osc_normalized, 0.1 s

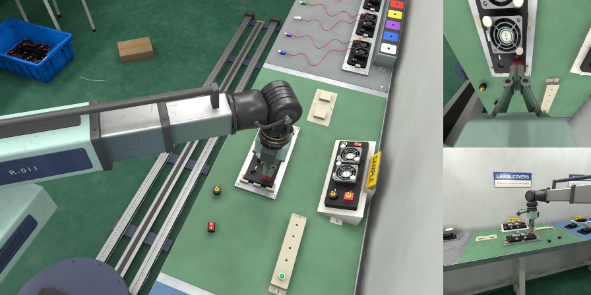R 430 -529 57, 1 0 -100, 0 -100 0, 0. Base. Camera -75 -612 796, 56 23 -79, 37 -93 0

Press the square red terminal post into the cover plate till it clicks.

[0.000, 0.001, -0.008, 0.000, 0.000, 0.000, 1.00, 0.000, 0.000, 0.000]
